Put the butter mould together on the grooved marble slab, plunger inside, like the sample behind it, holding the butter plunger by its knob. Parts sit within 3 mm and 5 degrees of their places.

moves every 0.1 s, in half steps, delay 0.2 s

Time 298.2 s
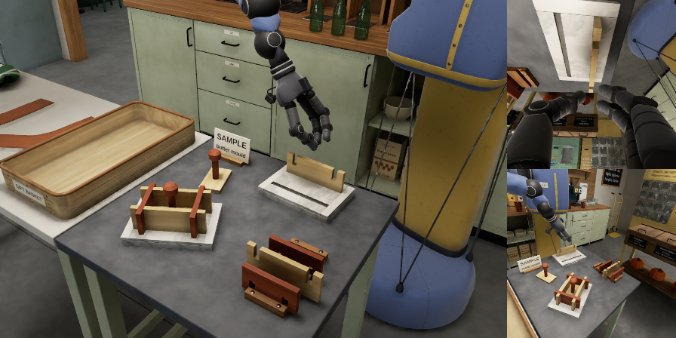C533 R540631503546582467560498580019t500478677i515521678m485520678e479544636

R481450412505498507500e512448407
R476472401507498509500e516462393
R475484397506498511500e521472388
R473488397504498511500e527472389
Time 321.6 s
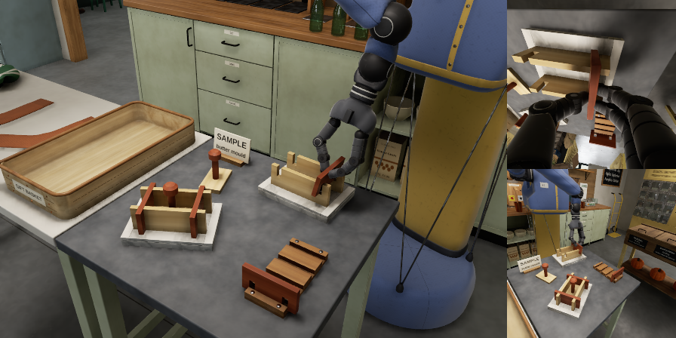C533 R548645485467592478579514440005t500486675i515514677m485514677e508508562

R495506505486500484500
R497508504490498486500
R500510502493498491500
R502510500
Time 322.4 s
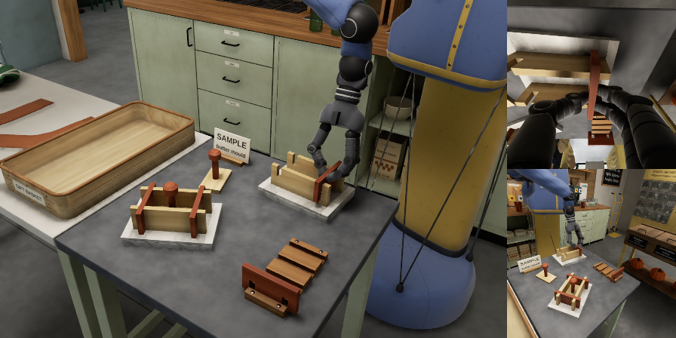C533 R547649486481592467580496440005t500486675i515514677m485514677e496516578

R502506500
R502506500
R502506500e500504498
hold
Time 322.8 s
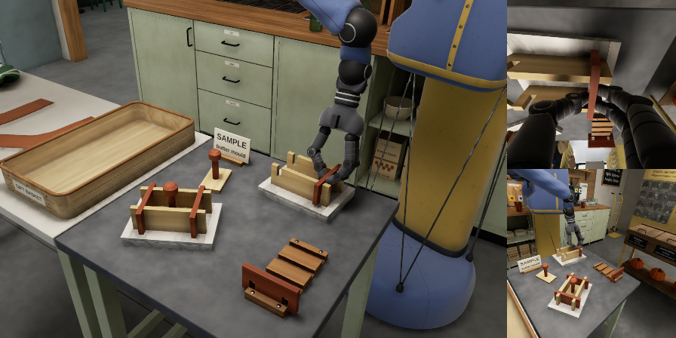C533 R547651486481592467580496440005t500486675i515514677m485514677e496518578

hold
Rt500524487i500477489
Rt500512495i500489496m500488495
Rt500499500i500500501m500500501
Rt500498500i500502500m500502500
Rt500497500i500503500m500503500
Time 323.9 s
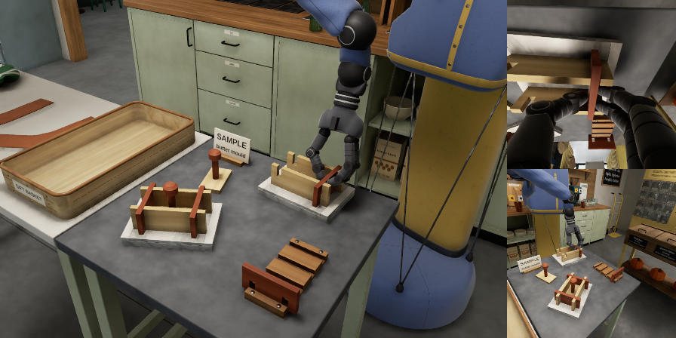C533 R547652486481592467580496440014t500482675i515519677m485519677e496518578

Rt500497501i500501501
Rm500501501
Ri500501500m500501500
Rt500499500m500501500
R504486499t500497500i500503500m500503500
R502466498
R494454483502492500500i500502500
R484454461502478500500
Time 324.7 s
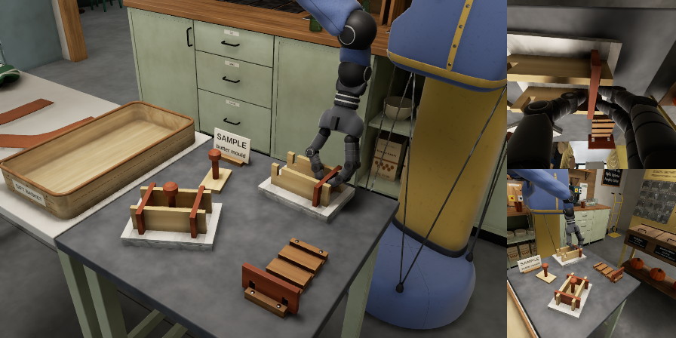C533 R547651486481592467580496440020t500478676i515521678m485521678e496517578

R474464444502468502500e493484521
R469474439500464502500e493492517
R469480437500464500500e494500513
R471484437500464500500e495506507
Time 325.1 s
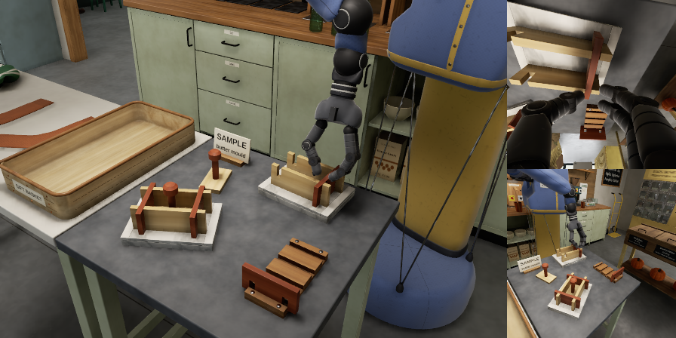C533 R543643479485593466588497452024t500476676i515523678m485523678e496512581

R471488437500462500500e498508500
R471490437500464502500e501510492
R471492437498464502500e504510488
R471492435498464500500e509508479
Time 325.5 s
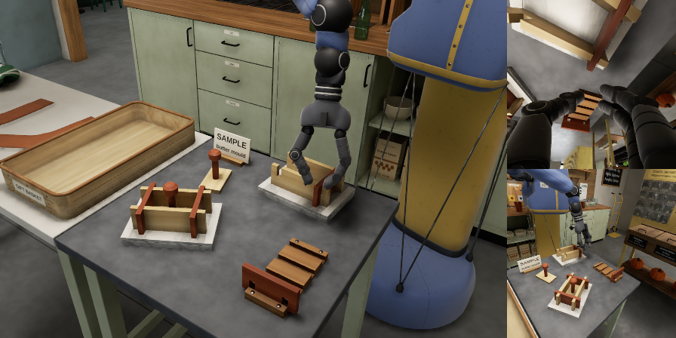C533 R536640463496593463598497481024t500476676i515523678m485523678e496511580

R471492437500464500500
R473494437500464502500
R471496435498464502500
R471498437498464502500
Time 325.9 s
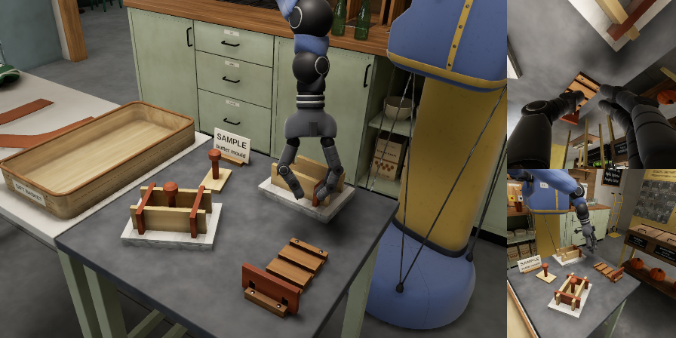C533 R530639451504593463600497504024t500476676i515523678m485523678e498512577

R471498437498464502500e528510450
R471498437500464502500e535510441
R471498435500464502500e540514437
R471502435498464502500e545518432
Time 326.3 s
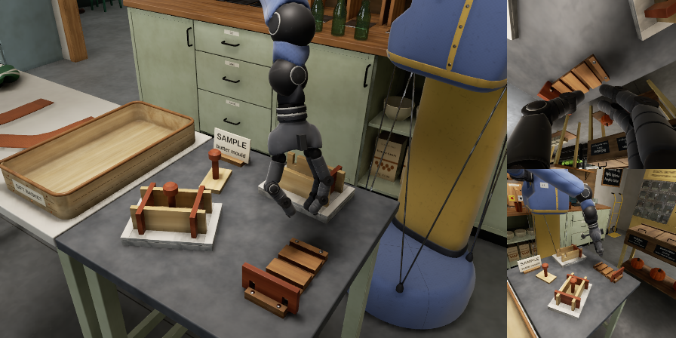C533 R523639438514593465595498531024t500476676i515523678m485523678e503513568

R471504435498464502500e549526429
R471504435500466502500
R471508435500466502500
R471508435497464504500e574564412
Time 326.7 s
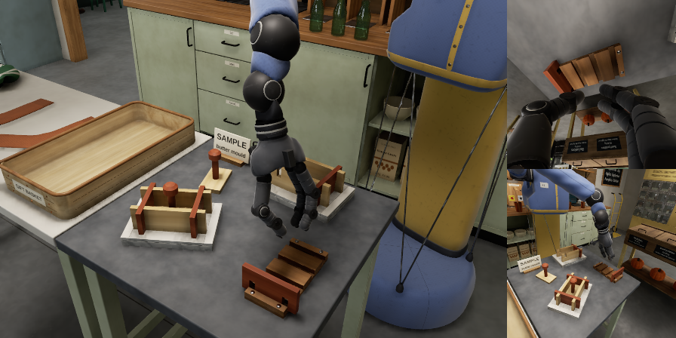C533 R517639424522593470583498556024t500476676i515523678m485523678e512516553

R474512442497468504500e576578414
R479516450498474502500e583584419
R485516463500480502500e575574430
R493516477500488502500e558566452
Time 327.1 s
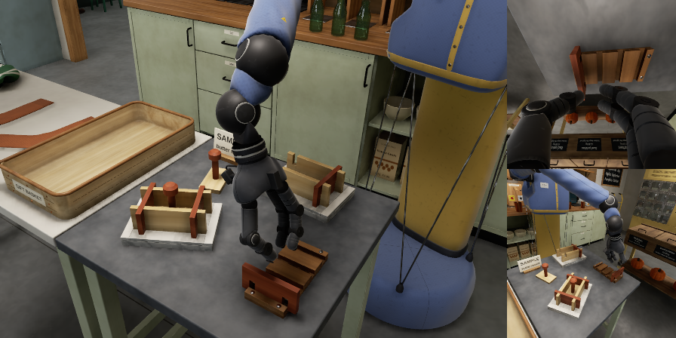C533 R510642411529593476565499576024t500476676i515523678m485523678e527527536

R500510488498494502500e534552473
R502504498498498502500e518534487
Re507520491
hold
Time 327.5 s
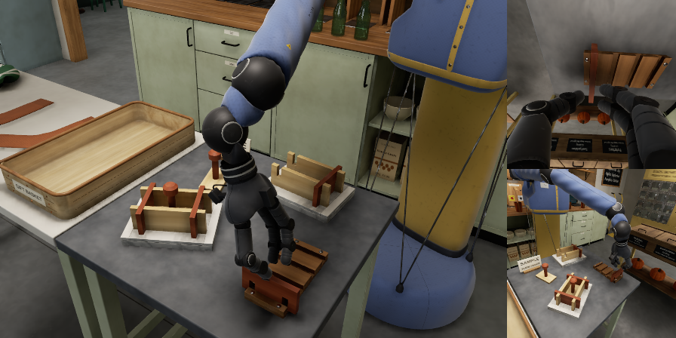C533 R508645405532593479556499583024t500476676i515523678m485523678e538538526

hold
R504508503
R503522505
R503532505
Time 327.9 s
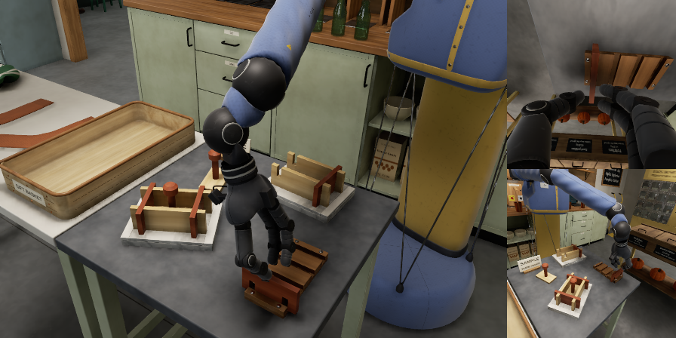C533 R508645404531593479556500583024t500476676i515523678m485523678e538538526

R503536505
R504534503
R504524503500502502500
R504512503
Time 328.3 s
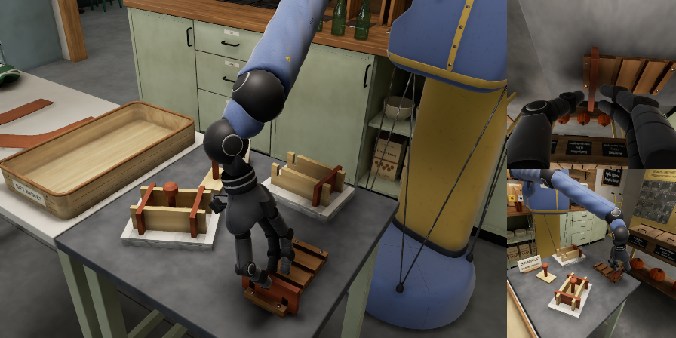C533 R508652405531593479556500583024t500476676i515523678m485523678e539543526

R504502503
hold
hold
hold
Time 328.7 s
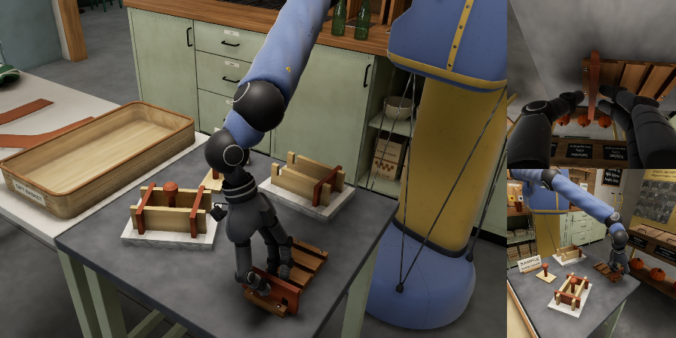C533 R508656405530593479557500582024t500476676i515523678m485523678e539545525

hold
R501498504
R503498507
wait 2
Ri500499500m500499500
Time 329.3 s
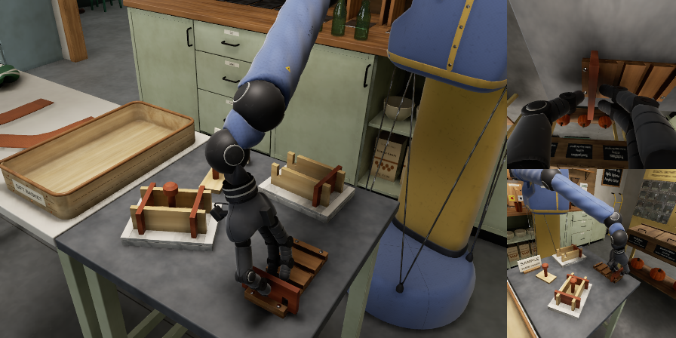C533 R508656405530593478557500582024t500476676i515523678m485523678e539545526

Rt500505500i500495500m500495500
hold
Ri500495500m500495500
Rt500504500i500495500m500495500
Rt500504500i500495500m500495500
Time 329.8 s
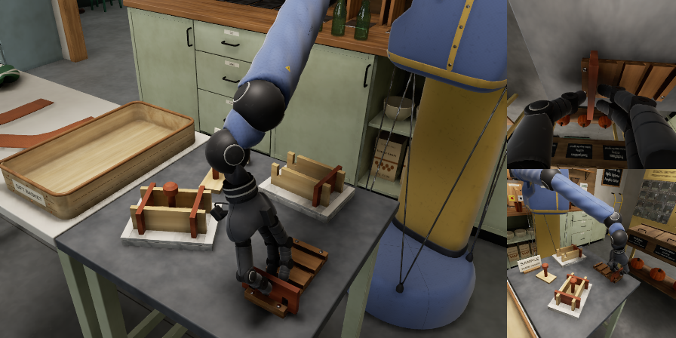C533 R508656405530593479557500582016t500480676i515519678m485519678e539545526

Rt500504500i500495500m500495500
Rt500499500i500498500m500495500
Rt500507497i500494497m500495497
Rt500519491i500485493m500486493
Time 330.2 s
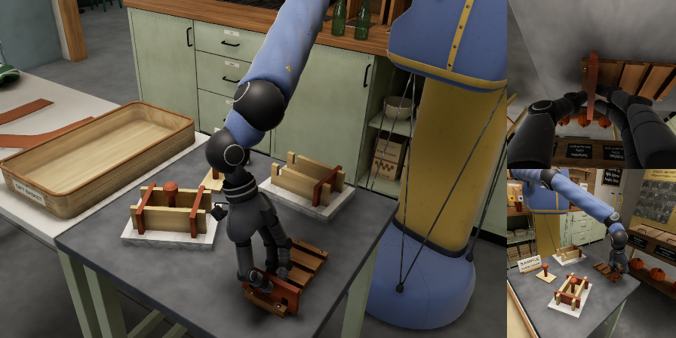C533 R508656405530593479557500582009t500483677i515515679m485515679e539545526

Rt500530484i500478489m500479489
R503486505t500531483i500477489m500478489
R503466505
R501438508500502500500t500529484m500477489
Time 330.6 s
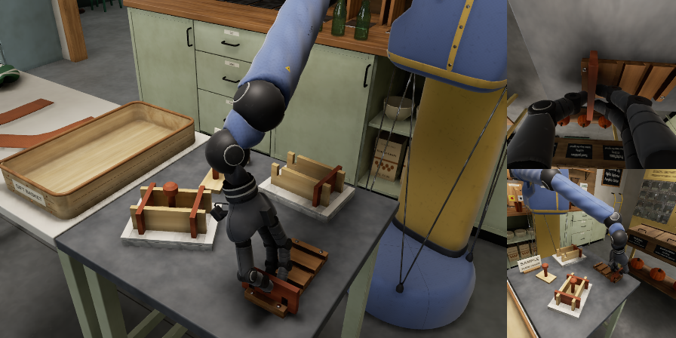C533 R508656405530593479557500582005t500485675i515513677m485513677e539545526

R504416515500504500500
R503418531498512500500
R509436550496520499500
R511452562496526497500
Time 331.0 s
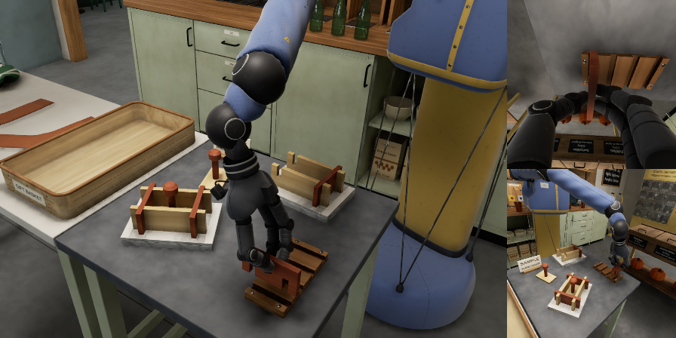C533 R508642407529593477559501581005t500485675i515513677m485513677e534533529

R514464569496530497500
R517476575496532499500
R518482580494534499500e421480607
R518484580494536499500
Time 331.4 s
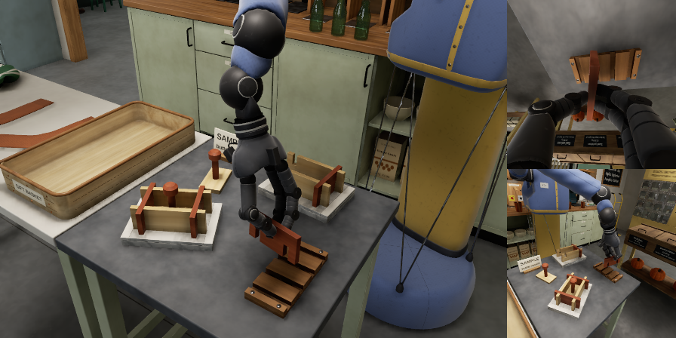C533 R510633420524592469574504567005t500485675i515513677m485513677e515519549

R518488582494536499500
R520492582494536499500
R518492580494536499500
R518494580496536501500e467498572
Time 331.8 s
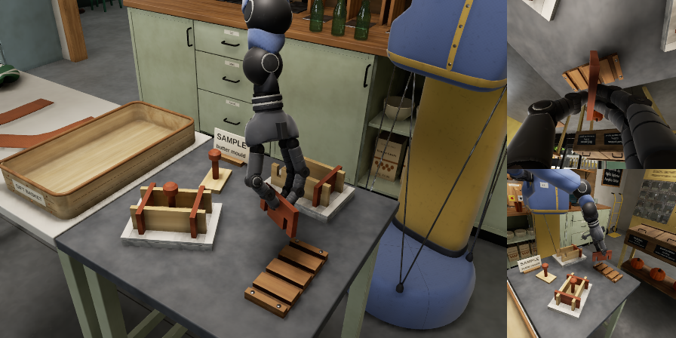C533 R513631437513590459590507544005t500485675i515513677m485513677e499514573

R520494580496536501500e474494563
R520496580496534501500e479496556
R518496580495536503500
R518498580497536504500
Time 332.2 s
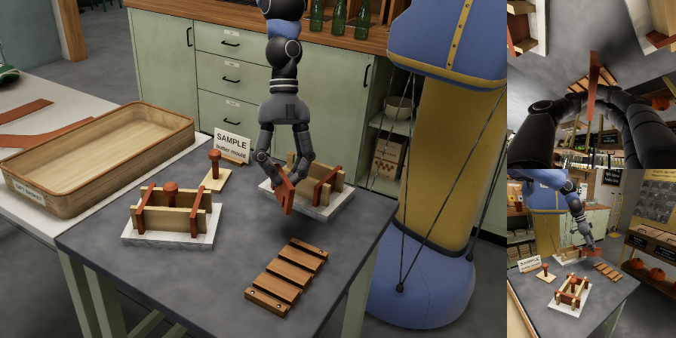C533 R517630457498588453598510514005t500485675i515513677m485513677e490512594

R518498580497536504500
R519500578497536504500e494492523
R519500578497536506500e500484510
R519500578499536506500
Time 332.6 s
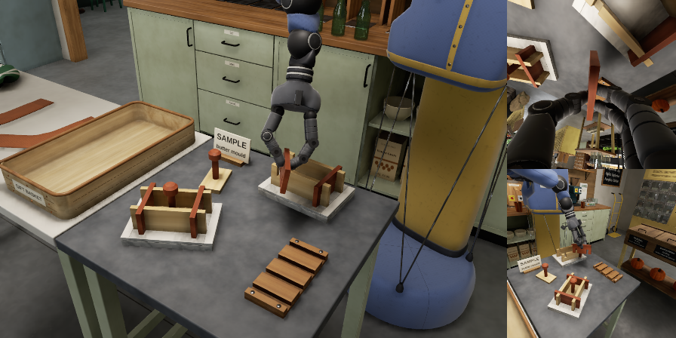C533 R519630472485586452599512490005t500485675i515513677m485513677e488512601

R521500578499536506500
R519500578499538506500
R519502576499538506500e515480468
R519504576501536506500e521476455
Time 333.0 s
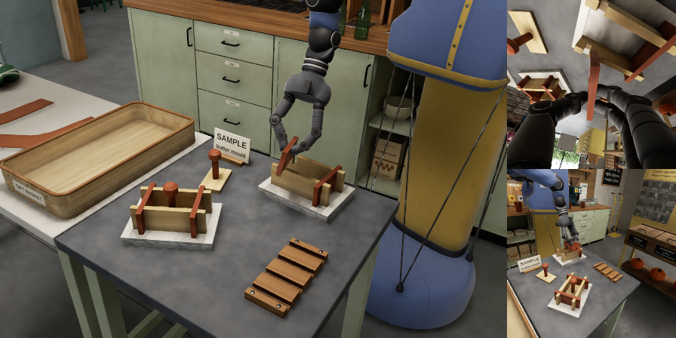C533 R523630489469584456592515464005t500485675i515513677m485513677e489508602

R516504567503532507500e524478449
R514504557503528505500e524484451
R510510538501520504500
R507514519502512502500
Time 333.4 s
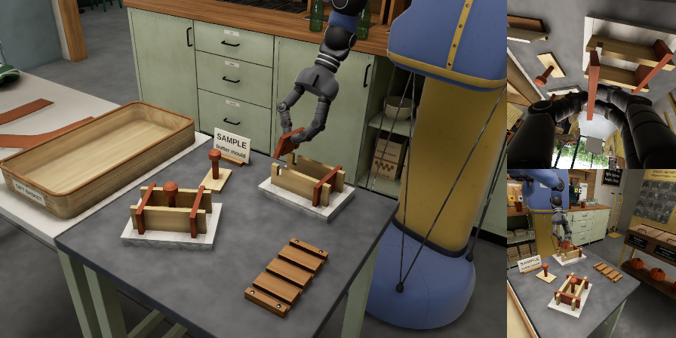C533 R526631504457583464580517443005t500485675i515513677m485513677e492503595

R503512509
hold
hold
R504496499502500502500
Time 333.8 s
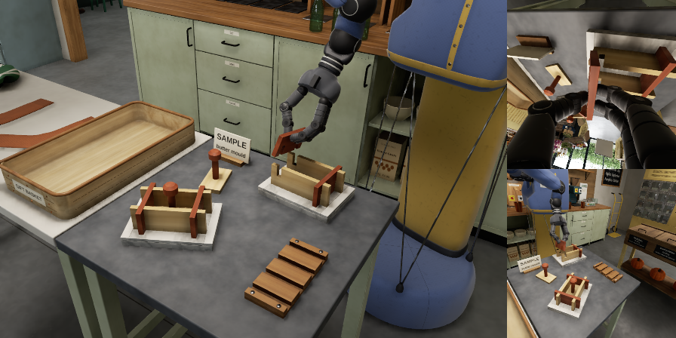C533 R526634509453582468575518437005t500485675i515513677m485513677e494503589

hold
hold
hold
hold
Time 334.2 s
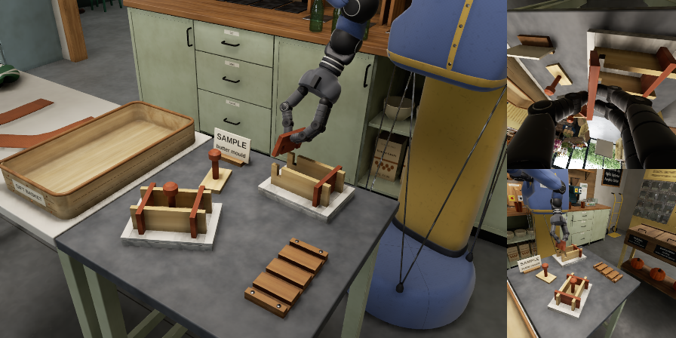C533 R526634509452582468575519437005t500485675i515513677m485513677e495503588

hold
R504498499
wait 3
R502500498498500498500
R501504496499498496500
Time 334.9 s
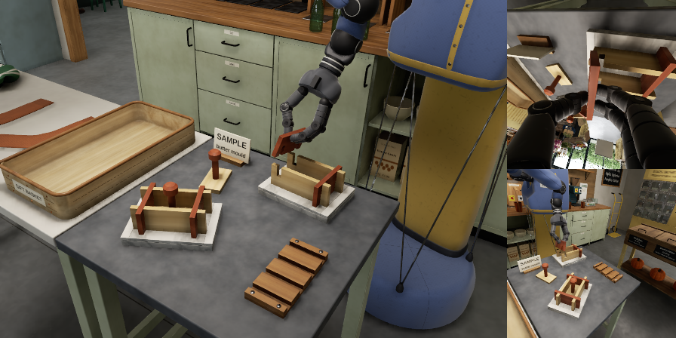C533 R526634508452582468575519437005t500485675i515513677m485513677e495503587

R499506496497498495500
R499506496497498495500
R499506494499498496500t500528485i500476488
R499504494
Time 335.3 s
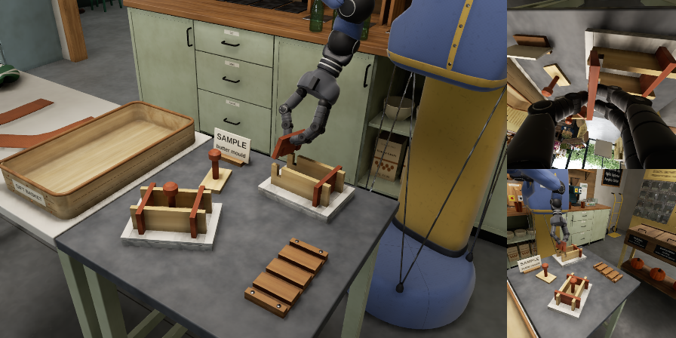C533 R526635508455583467576516437005t500485675i515513677m485513677e493506592

R499504494
R503506496
R504508501502500498500
R504506501505500497500
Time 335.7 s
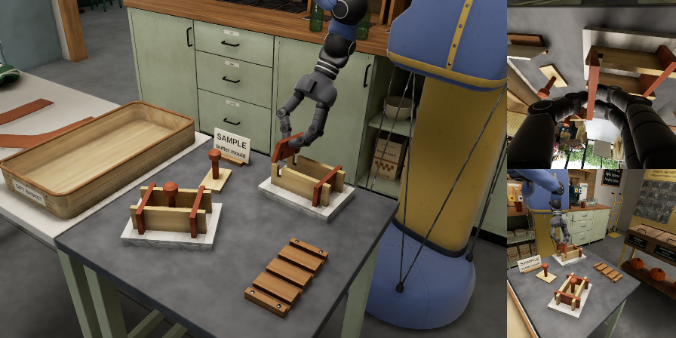C533 R525637506457584466577515438005t500485675i515513677m485513677e492507593

R500504498505500495500
R499502494507500495500
R495502491509500495500
R496500489509500493500
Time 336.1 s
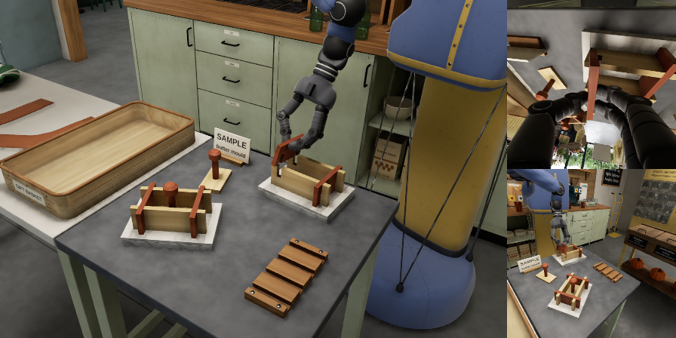C533 R525638506459585468577514438005t500485675i515513677m485513677e491508593

R497500491509500493500
R499502496509500493500e497502506
R500504498507500493500
R500506498505500495500
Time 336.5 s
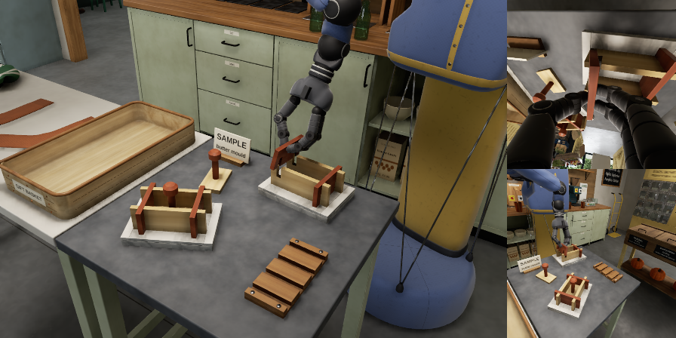C533 R524639505463590475578515439005t500485675i515513677m485513677e491509593

R502508498505500497500
R502510498
R502508498
R502508498
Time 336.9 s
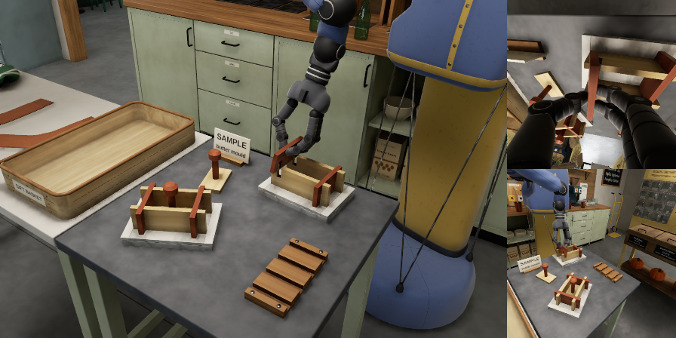C533 R523641504467592478579514440005t500485675i515513677m485513677e491510593

R504508501
R504508501
R504506499
R507504497
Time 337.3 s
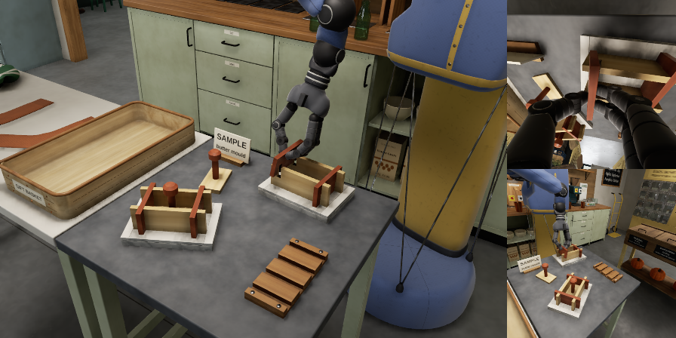C533 R523644504467592479579514440005t500485675i515513677m485513677e491511592

R509504495
R507504497497500493500e488510525
R502504500492500487500e478516553
R497504506486500484500
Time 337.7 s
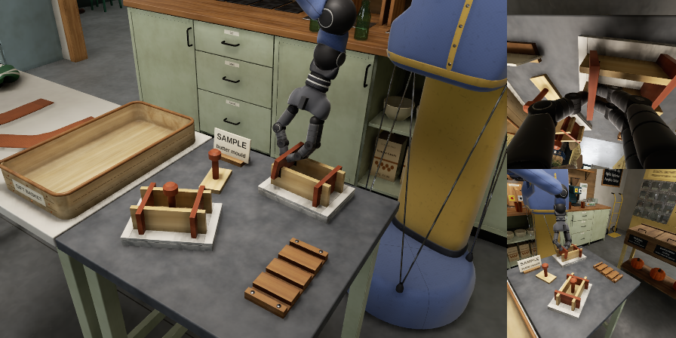C533 R524645504467592479579514440005t500485675i515513677m485513677e491513591

R497504506484500483500
R497506504488498486500
R500508502493498491500
R502508500497500495500
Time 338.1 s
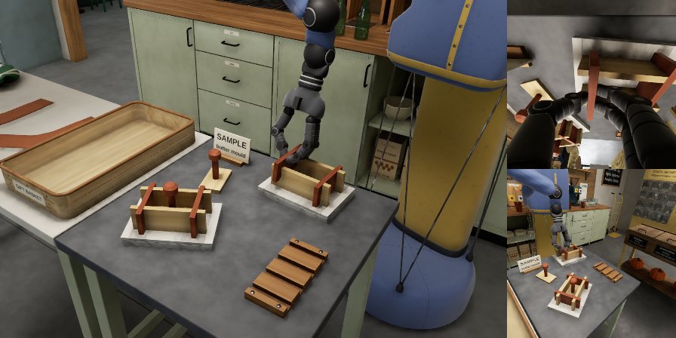C533 R523647504478593470579500439005t500485675i515513677m485513677e485518607

R502508498
R502508498498500500500
R502510500
R502508500
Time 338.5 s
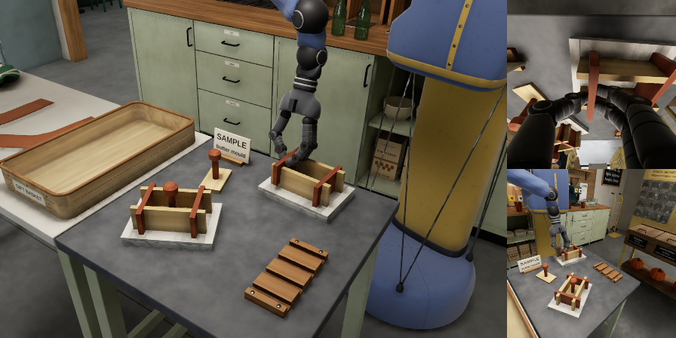C533 R523649504481593469579496439005t500485675i515513677m485513677e484521609

R504506501
R504506501
R504506501
hold
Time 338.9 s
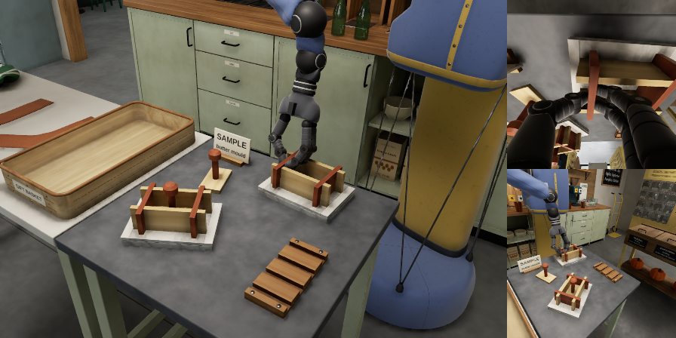C533 R523652504481593468579495439005t500485675i515513677m485513677e484523610

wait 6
Rt500526486i500478489m500478489
R502498498t500513495i500489496m500489496
Rt500499500i500500501m500500501
Rt500498500i500502500m500502500
Rt500497500i500503500m500503500
Rt500497499i500503499m500503499
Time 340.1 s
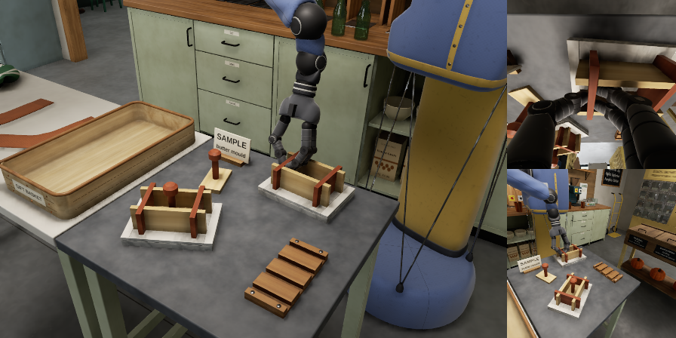C533 R523652504481593468580495440008t500484676i515514678m485514678e484523610

Rt500498500
Ri500503500m500503500
Rt500499501i500503501
Rt500498501m500503501
hold
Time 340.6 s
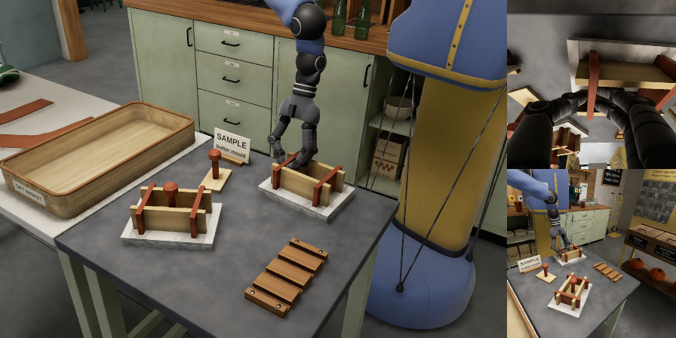C533 R523653504481593468580495440015t500480676i515518677m485518677e484524610

Ri500501500
Ri500501500
Rt500499500i500501500
R502484500t500491500i500509500m500509500
R502464500t500487500i500514500m500513500
R484448502500508502500t500488500i500512500m500512500
R455440503497518504500
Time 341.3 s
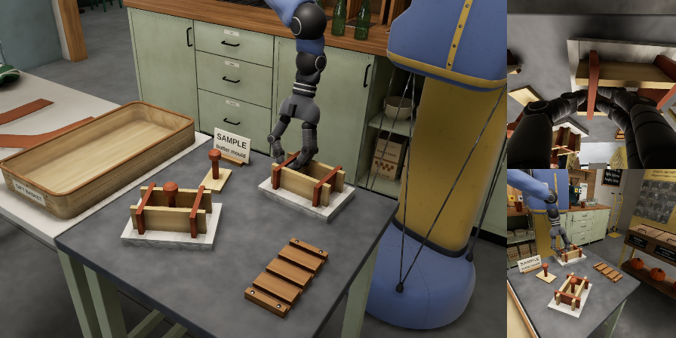C533 R523652504481593468580495440022t500477676i515521678m485521678e484523610

R431446504495528507500e500466526
R418460506495534509500e502474514
R412474505496536512500e501486504
R412484505496536512500e503492496
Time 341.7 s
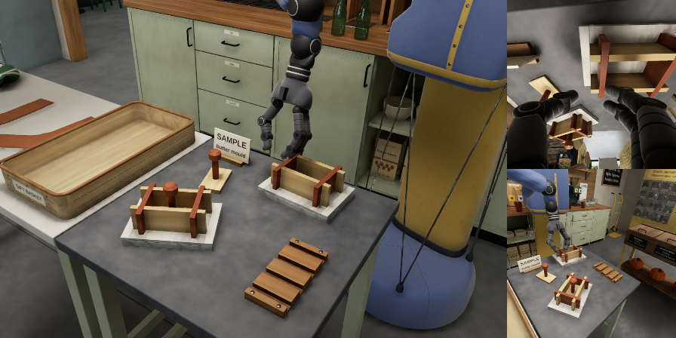C533 R514641505475591468572496431045t500465676i515533678m485533678e484516614

R412490505496536512500
R414492505496536514500
R420496504498532514500
R433500504498528512500
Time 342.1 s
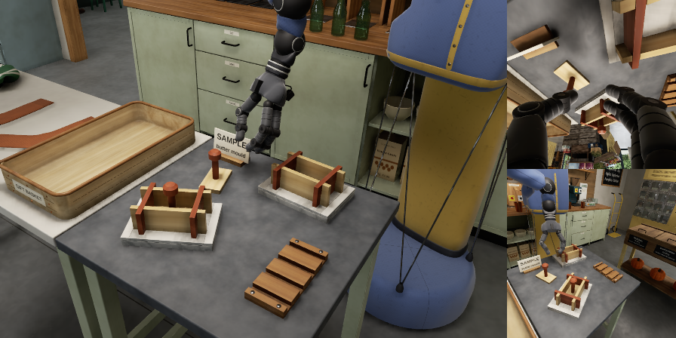C533 R494637507461588474551498414046t500465676i515533678m485533678e484513615

R449504502499522508500e503508478
R467508501501516506500
R484506502501508504500
hold
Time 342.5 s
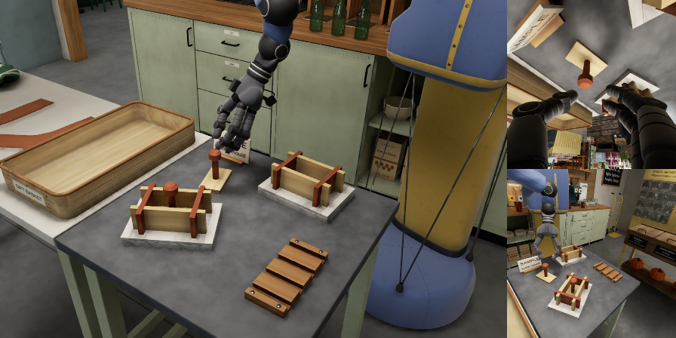C533 R479637508450585482533499405046t500465676i515533678m485533678e485514611

hold
R504498501
R501510506500500502500
R498524512
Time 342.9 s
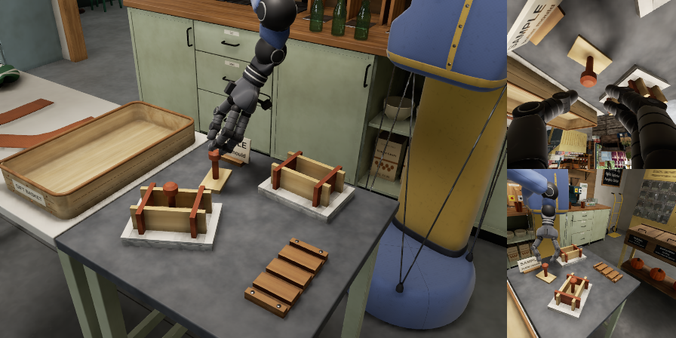C533 R476638508449584484529500404046t500465676i515533678m485533678e485514609

R498536512
R501538506
R502534502e497526493
R502522498e499516494
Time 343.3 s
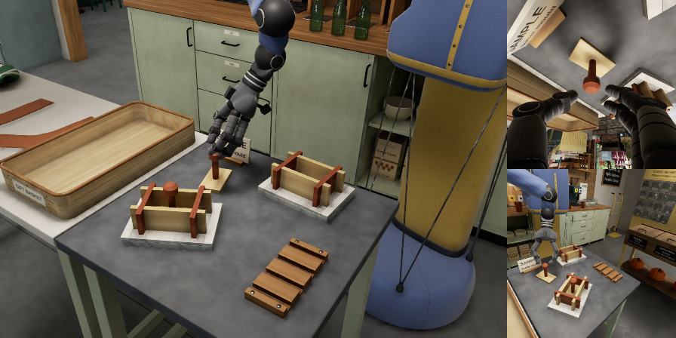C533 R475643510448584484529500404046t500465676i515533678m485533678e484518610

R504508499
hold
hold
hold
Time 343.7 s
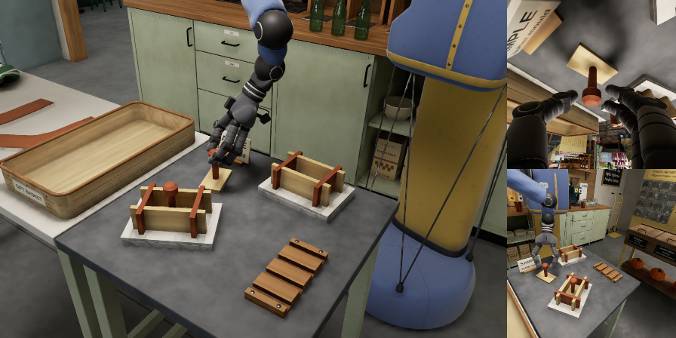C533 R475649510448584484529500404046t500465676i515533678m485533678e484521608

Rt500504500i500495500m500495500
Rt500505500m500494500
Ri500494500
Rt500505500i500494500m500494500
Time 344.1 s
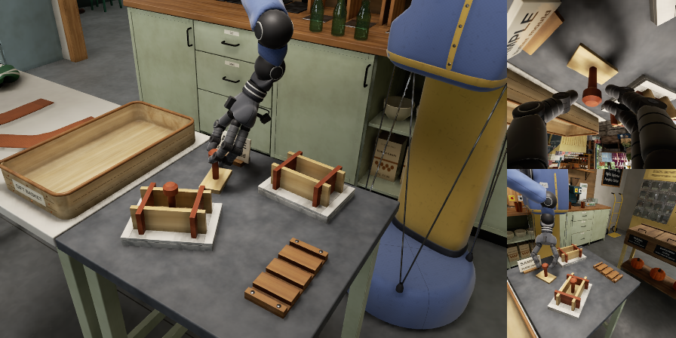C533 R476649510448584484529500404044t500465676i515533678m485533678e484521609

Rt500505500i500494500m500494500
Ri500494500m500494500
Rt500504500i500494500m500494500
Rt500499500i500499500m500494500
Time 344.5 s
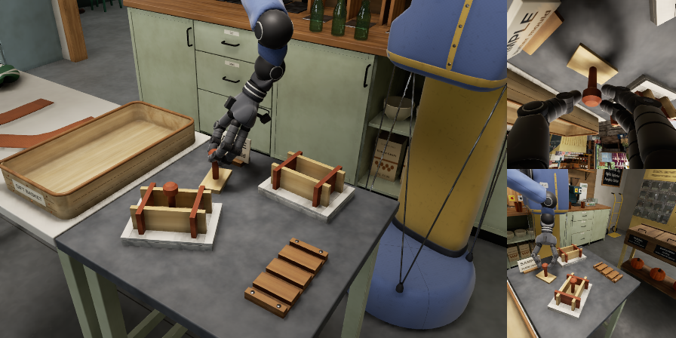C533 R476649510448584484529500404031t500472676i515525678m485525678e484521609

Rt500506498i500495498m500495498
Rt500519493i500486494m500487494
Rt500529487i500478491m500480491
Rt500523491i500483494m500484494
R502494500
